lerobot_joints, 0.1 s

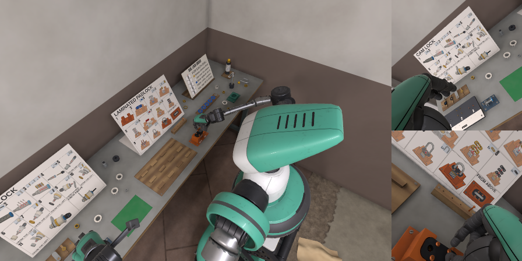R joints 71 72 -86 117 35 -52 64, 509 -268 65, 8 -2 -100, 100 0 8, 3, tips 15 34 124, 16 59 125, 6 44 68, -10 41 60, -22 40 54. L joints -1 67 63 114 81 -111 3, 328 498 381, 0 0 -100, -100 0 0, 96, tips 15 12 123, 21 -106 124, 4 -106 125, -13 -107 122, -28 -104 102. Torso joints 252. Base. Camera 12 469 1127, 37 -52 -77, -82 -57 0
{"right_j1.pos": 71.3, "right_j2.pos": 71.8, "right_j3.pos": -86.3, "right_j4.pos": 116.6, "right_j5.pos": 34.7, "right_j6.pos": -51.7, "right_j7.pos": 64.3, "right_grip.pos": 3, "right_thumb_x.pos": 14.9, "right_thumb_y.pos": 33.8, "right_thumb_z.pos": 124.3, "right_index_x.pos": 15.9, "right_index_y.pos": 58.7, "right_index_z.pos": 125.5, "right_middle_x.pos": 6.3, "right_middle_y.pos": 44.0, "right_middle_z.pos": 67.8, "right_ring_x.pos": -10.0, "right_ring_y.pos": 41.0, "right_ring_z.pos": 60.0, "right_little_x.pos": -22.0, "right_little_y.pos": 39.8, "right_little_z.pos": 54.5, "left_j1.pos": -1.2, "left_j2.pos": 67.0, "left_j3.pos": 63.4, "left_j4.pos": 113.7, "left_j5.pos": 81.0, "left_j6.pos": -110.9, "left_j7.pos": 3.0, "left_grip.pos": 100, "left_thumb_x.pos": 15.0, "left_thumb_y.pos": 12.0, "left_thumb_z.pos": 123.1, "left_index_x.pos": 21.1, "left_index_y.pos": -105.7, "left_index_z.pos": 124.2, "left_middle_x.pos": 4.0, "left_middle_y.pos": -106.2, "left_middle_z.pos": 125.3, "left_ring_x.pos": -12.5, "left_ring_y.pos": -106.9, "left_ring_z.pos": 121.5, "left_little_x.pos": -28.2, "left_little_y.pos": -104.4, "left_little_z.pos": 102.2, "t1.pos": 252.4, "forward.pos": 0.0, "left.pos": 0.0, "turn_left.pos": 0.0}

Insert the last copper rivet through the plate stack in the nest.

{"right_j1.pos": 71.3, "right_j2.pos": 71.9, "right_j3.pos": -86.3, "right_j4.pos": 116.5, "right_j5.pos": 34.8, "right_j6.pos": -51.6, "right_j7.pos": 64.2, "right_grip.pos": 5, "right_thumb_x.pos": 14.9, "right_thumb_y.pos": 32.5, "right_thumb_z.pos": 124.3, "right_index_x.pos": 15.5, "right_index_y.pos": 61.2, "right_index_z.pos": 125.5, "right_middle_x.pos": 6.3, "right_middle_y.pos": 45.0, "right_middle_z.pos": 70.8, "right_ring_x.pos": -10.0, "right_ring_y.pos": 41.0, "right_ring_z.pos": 61.9, "right_little_x.pos": -21.0, "right_little_y.pos": 39.4, "right_little_z.pos": 56.9, "left_j1.pos": -1.2, "left_j2.pos": 67.0, "left_j3.pos": 63.4, "left_j4.pos": 113.8, "left_j5.pos": 81.0, "left_j6.pos": -110.9, "left_j7.pos": 3.0, "left_grip.pos": 100, "left_thumb_x.pos": 15.0, "left_thumb_y.pos": 12.0, "left_thumb_z.pos": 123.1, "left_index_x.pos": 21.1, "left_index_y.pos": -105.7, "left_index_z.pos": 124.2, "left_middle_x.pos": 4.0, "left_middle_y.pos": -106.2, "left_middle_z.pos": 125.3, "left_ring_x.pos": -12.6, "left_ring_y.pos": -106.9, "left_ring_z.pos": 121.5, "left_little_x.pos": -28.2, "left_little_y.pos": -104.4, "left_little_z.pos": 102.2, "t1.pos": 252.4, "forward.pos": -0.1, "left.pos": 0.1, "turn_left.pos": 0.0}
